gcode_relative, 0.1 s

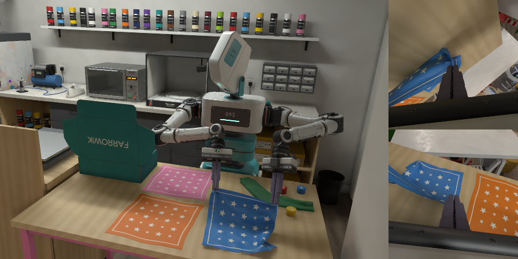R 581 25 126, 73 16 -67, 22 -98 1, 2. L 611 262 125, 60 0 -80, 41 86 30, 2. Base. Camera 1704 224 747, -92 -24 -32, -27 96 4

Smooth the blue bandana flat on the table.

T1 G91 G1 X-11.2 Y-0.1 Z-10.6 A-0.4 B1.2 C-0.2 S0.0
T2 G91 G1 X-11.1 Y0.0 Z-10.3 A2.0 B0.0 C-2.5 S4.9
